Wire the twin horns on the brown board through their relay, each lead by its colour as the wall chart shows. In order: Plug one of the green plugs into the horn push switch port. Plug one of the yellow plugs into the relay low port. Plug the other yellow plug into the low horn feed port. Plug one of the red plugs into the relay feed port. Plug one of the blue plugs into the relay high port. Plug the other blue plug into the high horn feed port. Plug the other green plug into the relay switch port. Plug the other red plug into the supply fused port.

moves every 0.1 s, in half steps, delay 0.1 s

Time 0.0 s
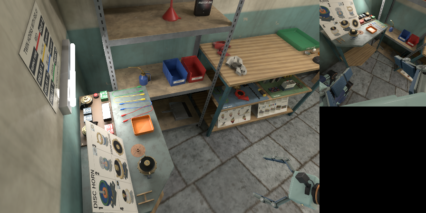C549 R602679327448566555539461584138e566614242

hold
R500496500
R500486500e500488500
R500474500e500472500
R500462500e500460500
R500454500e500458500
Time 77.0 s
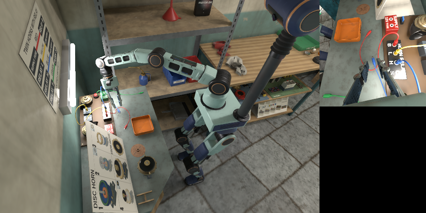C549 R434737462525587457413500450031e499652474

R500502500
hold
hold
hold
R505512493500496500497
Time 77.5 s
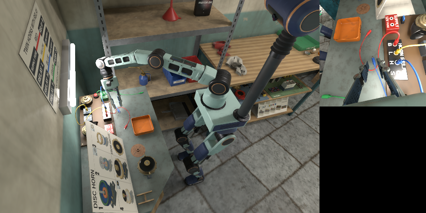C549 R434738462525587457413500450031e499652474

R509526487500494500500
R506532487502496501494
R503528495
R501522498
R502514501
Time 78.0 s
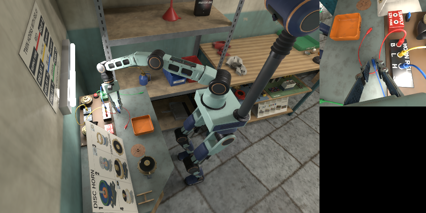C549 R435745460526587458415500447023e498653474

R508504506
R515502510
R513504509
R507506505
R503508502
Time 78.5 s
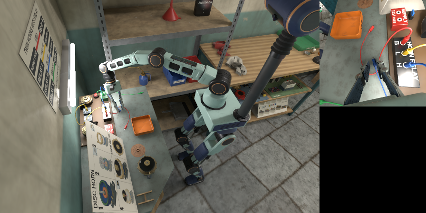C549 R437745461525587458415499447024e499650475

R503510502
hold
hold
R503508499502500497476
hold
hold
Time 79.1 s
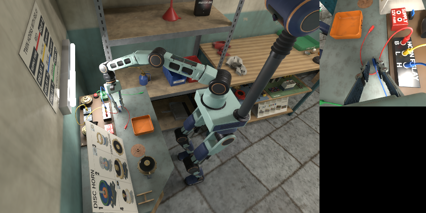C549 R437745461525587458415499447021e499650475

R505508503
hold
R503508502
R503502502
R503494502
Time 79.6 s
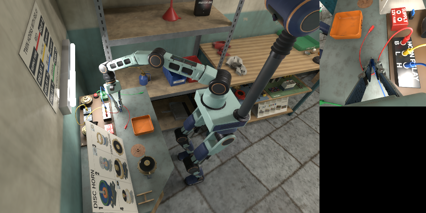C549 R437745461526587458415500447011e499650475

R503476502
R501456498
R498456499
R500478500498500499500
hold
